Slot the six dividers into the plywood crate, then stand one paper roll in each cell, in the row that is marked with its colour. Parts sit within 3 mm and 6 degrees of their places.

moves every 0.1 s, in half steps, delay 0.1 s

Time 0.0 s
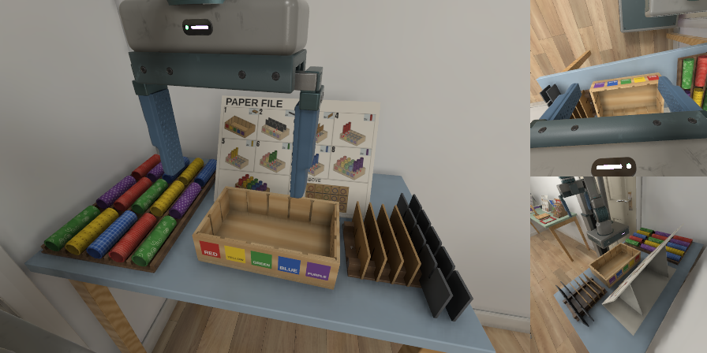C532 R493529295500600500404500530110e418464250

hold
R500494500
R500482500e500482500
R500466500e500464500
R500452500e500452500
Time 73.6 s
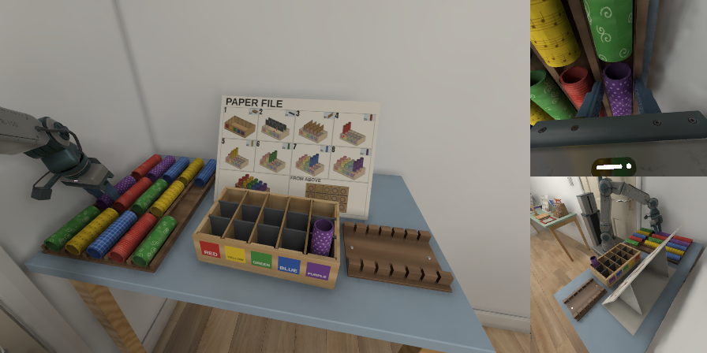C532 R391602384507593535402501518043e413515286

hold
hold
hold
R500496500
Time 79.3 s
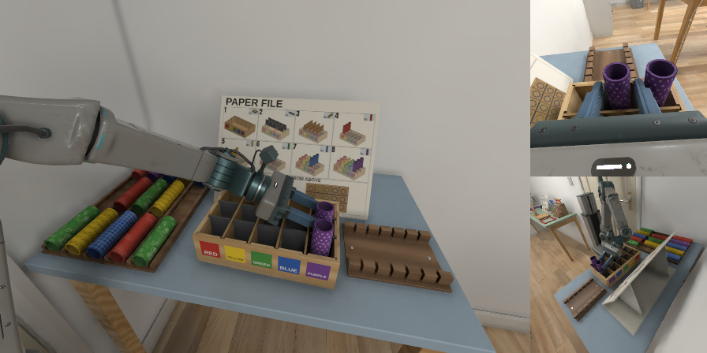C532 R530582342591535478476499403044e428517296

R462480508503502500500
R438472516504504502500
R411470529512510508500
R389476542524520516500
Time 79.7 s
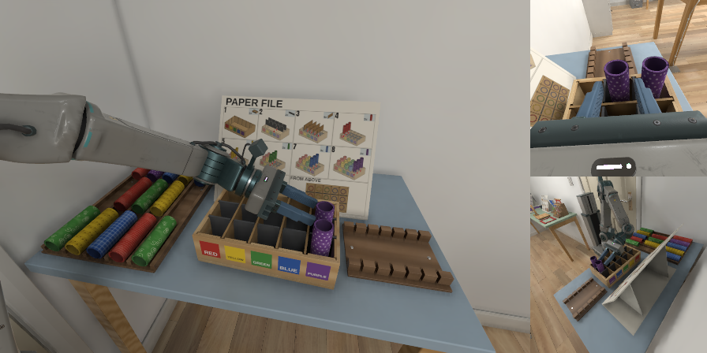C532 R521578344590537477475501403044e426516292

R377488553536530524500
R372500560544538530500
R373510564547540533500
R374516568550542534500
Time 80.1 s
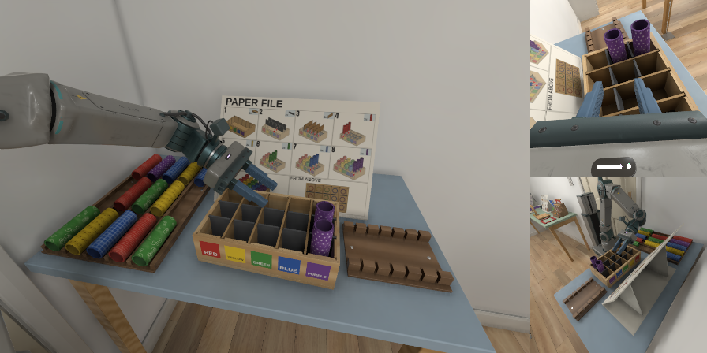C532 R497576355577558472453520414044e423516293

R375520573550542534500
R375522575551542535500
R376524577550542536500
R378526578551542535500
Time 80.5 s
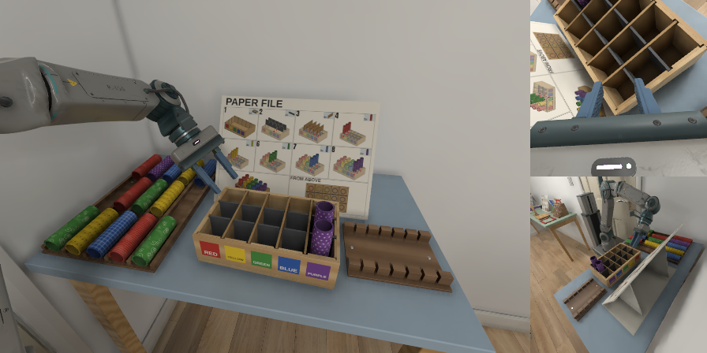C532 R469580372550584480423532444044e420518299

R380528582550542534500
R379526583550542534500
R380524584551542535500e481504506
R380522584551542535500
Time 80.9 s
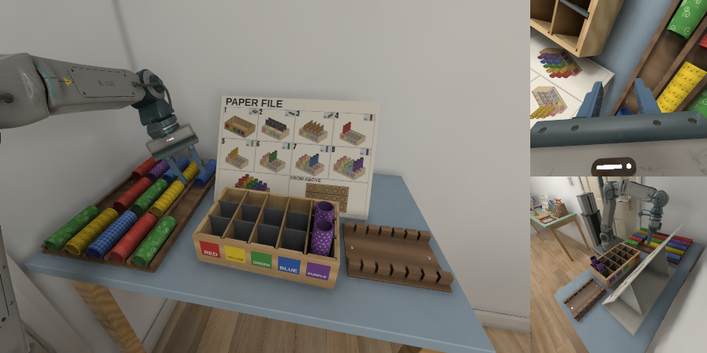C532 R448585386530595497407528475044e418519301

R378522586551542535500
R381522586550540534500
R389518579542534527500
R404516569530524519500
